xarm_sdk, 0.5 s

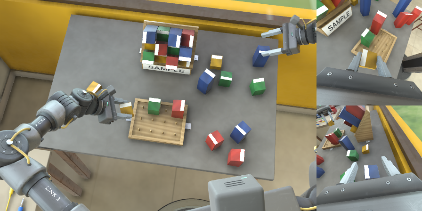R 681 -398 141, 26 79 -56, 95 -31 1, 70. L 555 162 105, -1 -71 -70, -100 1 -1, 43. Base. Camera 60 156 1366, 36 -8 -93, -23 -97 0
right.set_servo_cartesian([681.1, -397.7, 141.2, 179.3, -56.2, 72.5])
right.set_gripper_position(543)
left.set_servo_cartesian([555.5, 162.1, 104.6, -179.5, -45.2, -91.2])
left.set_gripper_position(334)
base.move(0.0, 0.0, 0.0)

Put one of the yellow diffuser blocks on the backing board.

right.set_servo_cartesian([681.8, -397.1, 140.1, 179.4, -56.1, 72.4])
left.set_servo_cartesian([534.3, 118.7, 76.4, -179.9, -45.2, -111.1])
left.set_gripper_position(203)
